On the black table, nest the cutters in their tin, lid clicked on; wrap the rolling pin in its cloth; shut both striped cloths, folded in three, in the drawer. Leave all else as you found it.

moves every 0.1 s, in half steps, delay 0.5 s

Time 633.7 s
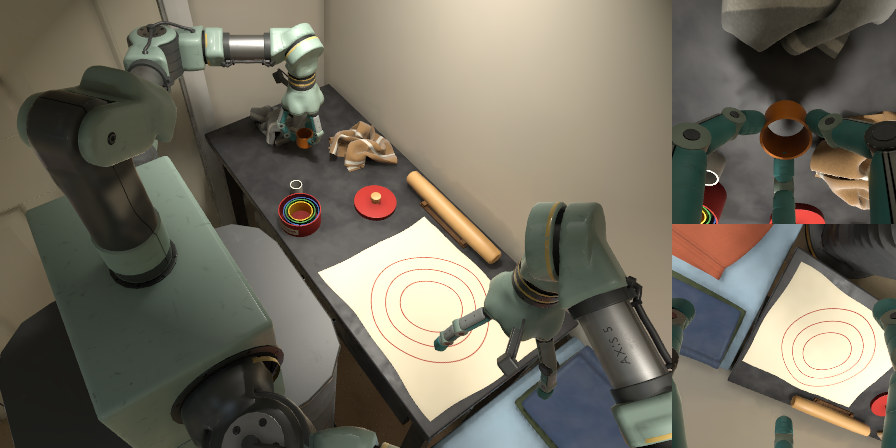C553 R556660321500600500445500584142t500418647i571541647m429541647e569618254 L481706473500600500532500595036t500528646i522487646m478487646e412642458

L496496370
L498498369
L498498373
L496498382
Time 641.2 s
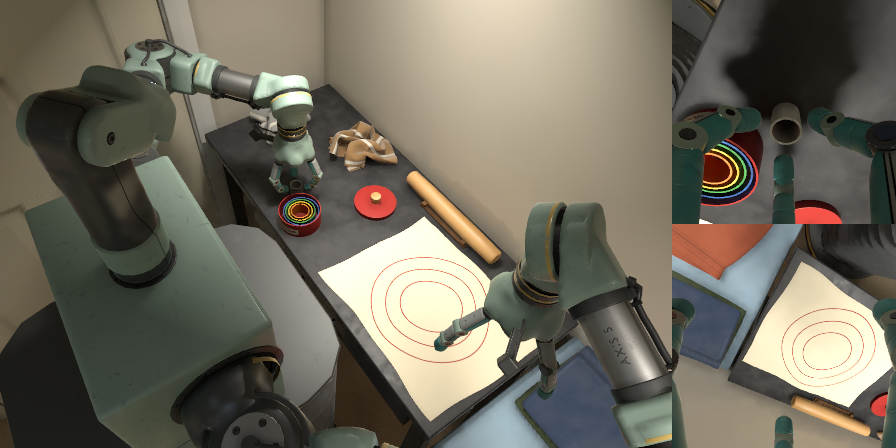C553 R556660321500600500445500584142t500418647i571541647m429541647e569618254 L477714441499600499482501598043t500530647i525485647m474485647e408649456

Lt500497500i498501500m502502500
Lt500497499i495503498m504503499
Lt500498500i498501500m502501500
Lt500497499i496502499m504502499
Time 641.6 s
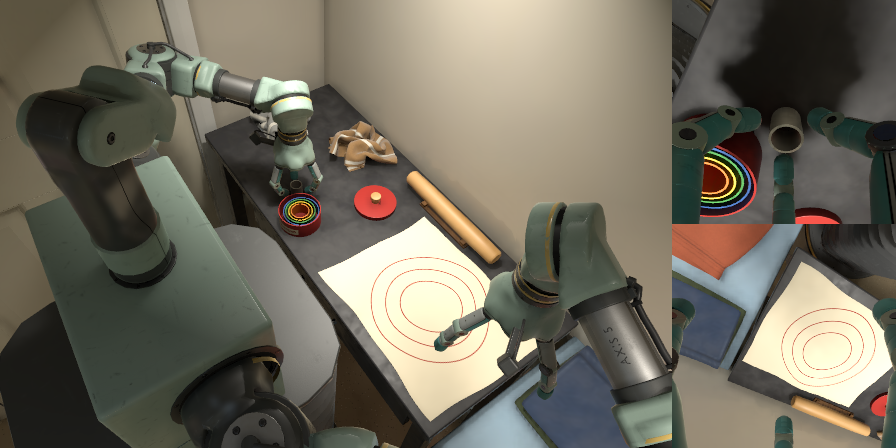C553 R556660321500600500445500584142t500418647i571541647m429541647e569618254 L477716441499600499482500598043t500530647i525485647m474485647e408651456

Lt500498501i499501501m502501501
Lt500498499i498502499m503502499
Lt500495499i493504498m507504498
Lt500499500i500499500m499500500
Lt500498501i500500501m500500501
Li499500500m501501500
Lt500495498i493504497m507504497
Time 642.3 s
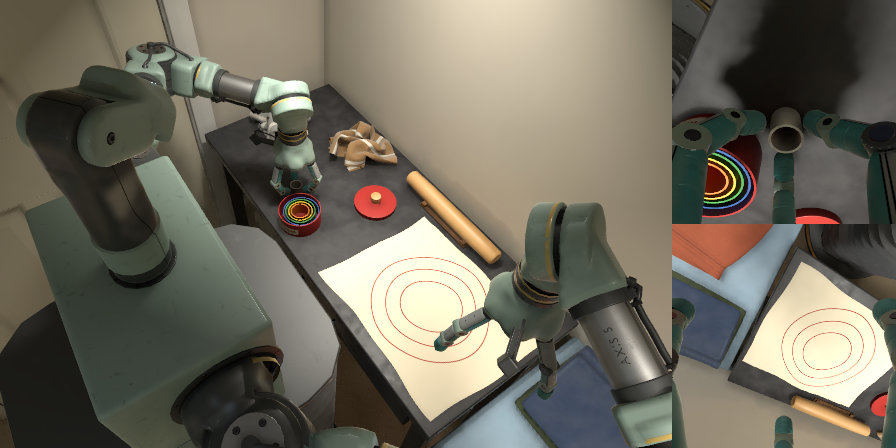C553 R556660321500600500445500584142t500418647i571541647m429541647e569618254 L477716441499600499483500598034t500526646i521488646m479488646e408651456

Lt500501500i501500500m499500500
Lt500501500i502499501m499499501
Lt500497500i498501500m503501500
Lt500493498i492504497m508504497
